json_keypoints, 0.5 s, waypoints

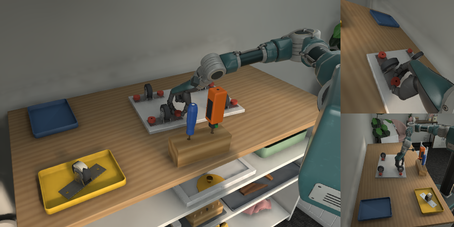R 548 -213 40, -1 9 -100, 100 8 -1, 21, tips 15 30 123, 24 66 125, 6 67 124, -10 40 64, -21 40 57. Base. Camera 128 501 557, 46 -71 -54, -83 -55 3
{"arm": {"points": [549.9, -224.3, 159.7, 527.9, -214.9, 40.3, 568.7, -211.5, 40.1], "thumb": [15.4, 30.5, 123.2], "index": [24.1, 66.3, 124.9], "middle": [5.9, 66.5, 124.4], "ring": [-10.2, 40.3, 63.7], "little": [-21.4, 39.8, 57.5]}, "base": [0.0, 0.0, 0.000]}

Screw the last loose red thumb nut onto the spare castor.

{"arm": {"points": [541.4, -218.8, 160.1, 542.5, -201.2, 40.7, 558.0, -221.6, 40.6], "thumb": [17.6, 55.1, 114.3], "index": [22.2, 52.8, 121.4], "middle": [5.5, 54.3, 120.3], "ring": [-10.1, 40.7, 58.4], "little": [-20.9, 39.6, 53.9]}, "base": [0.1, 0.0, 0.000]}
